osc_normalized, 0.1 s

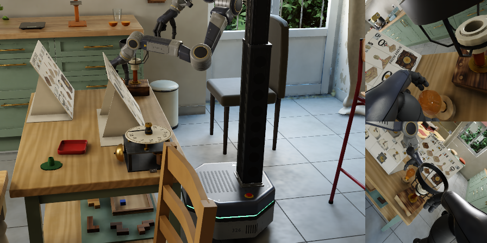R 341 -38 1061, 0 0 -100, 94 35 0, 64, tips 15 7 125, 24 86 125, 6 86 125, -10 40 66, -22 39 59. L 582 177 906, 0 0 -100, -77 64 0, 68, tips 15 -5 125, 24 -88 126, 6 -88 126, -10 -40 66, -21 -39 59. Base. Camera 577 2427 1576, -12 -92 -36, -99 13 1

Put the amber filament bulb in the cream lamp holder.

[0.000, 0.000, 0.000, 0.000, 0.000, 0.000, -0.34, 0.000, 0.000, 0.000, 0.000, 0.000, 0.000, 0.000, 0.000, 0.000, 0.000, 0.000, 0.000, 0.000, 0.000, 0.000, -0.003, 0.001, -0.022, 0.000, 0.000, 0.000, -0.27, 0.001, -0.014, 0.000, 0.000, 0.010, 0.000, 0.000, 0.013, 0.000, 0.000, 0.000, 0.000, 0.000, 0.000, 0.000, 0.000, 0.000, 0.000]
